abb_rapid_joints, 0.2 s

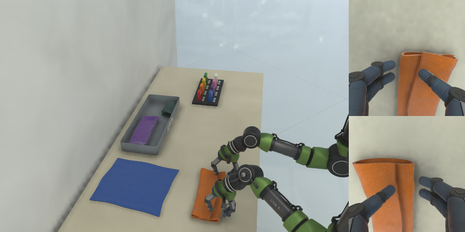R joints -3 -4 105 12 -54 164, 538 -172 44, 15 4 -99, -95 -28 -16, 38, tips 0 -28 145, 12 27 146, -12 27 146. L joints -33 -1 102 -35 -66 -132, 497 35 43, 15 3 -99, 97 18 16, 38, tips 0 28 145, 12 -27 146, -12 -27 147. Torso joints 658. Base. Camera 268 891 1080, 35 -75 -55, -92 -40 -4
T_ROB_R: MoveAbsJ [-3.2,-3.7,105.1,12.4,-53.7,163.6], vmax, fine, tool0;
T_ROB_R: g_MoveTo 38.3;
T_ROB_R: Set_thumb [0.0,-28.2,145.2];
T_ROB_R: Set_index [11.5,27.4,146.3];
T_ROB_R: Set_middle [-11.5,27.1,146.2];
T_ROB_L: MoveAbsJ [-33.3,-1.2,102.3,-35.1,-65.9,-131.8], vmax, fine, tool0;
T_ROB_L: g_MoveTo 38.1;
T_ROB_L: Set_thumb [0.0,28.2,145.4];
T_ROB_L: Set_index [11.5,-27.0,146.4];
T_ROB_L: Set_middle [-11.5,-27.1,146.6];
Set_torso [658.2];
Set_base [0.0,0.0,0.0];

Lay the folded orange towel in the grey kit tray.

T_ROB_R: MoveAbsJ [-3.4,-1.4,103.9,11.7,-56.2,164.5], vmax, fine, tool0;
T_ROB_R: g_MoveTo 30.5;
T_ROB_R: Set_thumb [0.0,-24.7,144.7];
T_ROB_R: Set_index [11.5,24.9,146.3];
T_ROB_R: Set_middle [-11.5,24.6,146.2];
T_ROB_L: MoveAbsJ [-31.8,0.6,101.6,-32.7,-67.1,-134.3], vmax, fine, tool0;
T_ROB_L: g_MoveTo 29.6;
T_ROB_L: Set_thumb [0.0,24.3,144.9];
T_ROB_L: Set_index [11.5,-24.5,145.9];
T_ROB_L: Set_middle [-11.5,-23.6,146.1];
